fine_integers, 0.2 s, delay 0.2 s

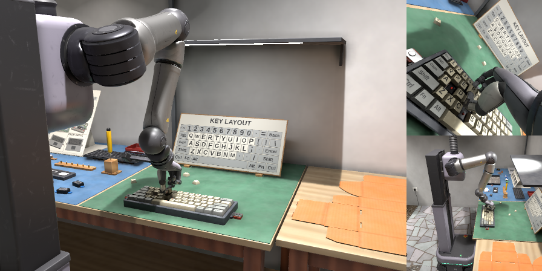R 353 -106 31, 0 0 -100, 100 0 0, 5, tips 14 25 91, 15 50 92, 5 36 57, -9 34 50. Base. Camera -497 -587 421, 89 39 -22, 40 -92 -1
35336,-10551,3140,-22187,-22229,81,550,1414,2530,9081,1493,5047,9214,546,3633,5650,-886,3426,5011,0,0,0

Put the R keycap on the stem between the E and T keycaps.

35313,-10517,2810,-22224,-22179,82,255,1464,2679,9032,1542,4852,9117,546,3683,5550,-886,3526,4961,1,16,1
